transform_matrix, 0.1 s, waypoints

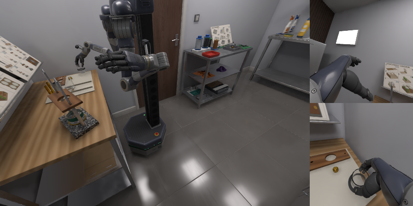R 440 -499 956, 33 27 -90, 64 -77 0, 51, tips 15 13 124, 24 79 125, 6 79 125, -9 41 57, -21 41 52. L 240 475 1221, 92 -28 -26, -38 -63 -68, 96, tips 15 12 123, 21 -106 124, 4 -106 125, -13 -107 122, -28 -104 102. Base. Camera 272 955 1385, -32 -71 -62, -89 45 -5
right matrix: 0.696 0.638 0.330 0.440 0.579 -0.770 0.269 -0.499 0.426 0.003 -0.905 0.956; gripper: 0.051; thumb: 0.015 0.013 0.124; index: 0.024 0.079 0.125; middle: 0.006 0.079 0.125; ring: -0.009 0.041 0.057; little: -0.021 0.041 0.052
left matrix: -0.026 -0.384 0.923 0.240 -0.726 -0.627 -0.281 0.475 0.687 -0.678 -0.263 1.221; gripper: 0.096; thumb: 0.015 0.012 0.123; index: 0.021 -0.106 0.124; middle: 0.004 -0.106 0.125; ring: -0.013 -0.107 0.122; little: -0.028 -0.104 0.102
base: 0.000 0.000 0.000

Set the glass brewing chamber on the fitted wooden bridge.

right matrix: 0.698 0.638 0.326 0.451 0.579 -0.770 0.267 -0.481 0.421 0.003 -0.907 0.987; gripper: 0.037; thumb: 0.017 0.035 0.121; index: 0.023 0.068 0.125; middle: 0.006 0.069 0.123; little: -0.021 0.040 0.052
left matrix: -0.031 -0.392 0.920 0.240 -0.726 -0.623 -0.290 0.475 0.687 -0.677 -0.265 1.221
